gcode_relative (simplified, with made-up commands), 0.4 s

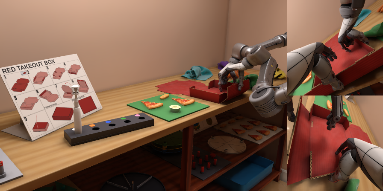R 702 -184 906, -14 -14 -98, 69 70 -20, 47, tips 12 7 133, 16 94 134, 6 47 80, -11 44 72. L 648 -68 960, 16 -3 -99, -97 15 -17, 78, tips 10 4 133, 25 -90 136, 7 -91 135, -12 -91 131. Base. Camera 176 1434 1360, 55 -78 -30, -82 -58 0

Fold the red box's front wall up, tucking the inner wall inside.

T1 G91 G1 X-0.2 Y0.4 Z0.3 A0.0 B0.0 C0.0 S32.5
T1 M100 (thumb) 0.0 0.6 1.3
T2 G91 G1 X-10.7 Y4.9 Z2.2 A-0.9 B-5.8 C-0.1 S57.5
T2 M100 (thumb) 1.8 -10.7 -1.2
